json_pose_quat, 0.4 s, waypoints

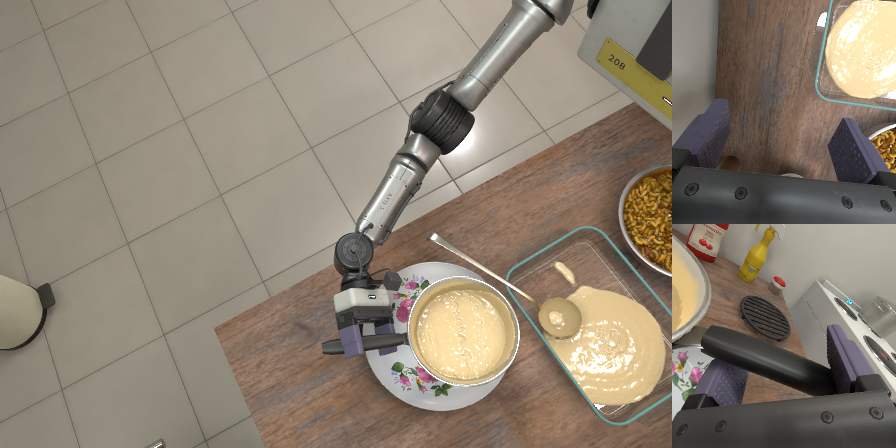R 766 33 167, 48 88 -4, 61 -30 73, 74. L 305 490 284, 37 6 -93, -19 -97 -14, 94. Camera 818 185 1178, -14 -35 -93, -78 62 -11
{"right": {"position": [0.766, 0.033, 0.167], "rotation": [0.084, -0.421, -0.586, -0.687], "gripper": 0.074}, "left": {"position": [0.305, 0.490, 0.284], "rotation": [0.051, -0.976, 0.106, -0.182], "gripper": 0.094}}

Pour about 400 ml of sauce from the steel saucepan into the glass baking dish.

{"right": {"position": [0.769, -0.016, 0.125], "rotation": [0.101, -0.439, -0.573, -0.685], "gripper": 0.072}, "left": {"rotation": [0.052, -0.976, 0.106, -0.182]}}
